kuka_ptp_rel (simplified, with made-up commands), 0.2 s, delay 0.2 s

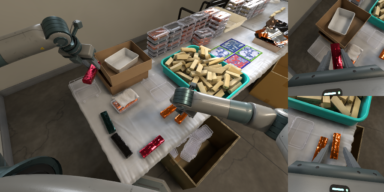R joints 58 26 -86 114 -145 104 115, 556 -118 80, 38 -23 -90, -52 -85 0, 62. L joints 67 68 -64 124 -117 83 58, 591 384 278, 44 3 -90, 7 -100 1, 42. Torso joints 776. Base. Head 13 53. Camera 128 18 732, 59 13 -80, 22 -98 0

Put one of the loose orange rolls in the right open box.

R: PTP_REL {A1 0.36, A2 0.00, A3 -2.49, A4 -2.95, A5 -0.31, A6 -3.72, A7 0.21}
R: GRIP(55.8)
L: GRIP(40.0)
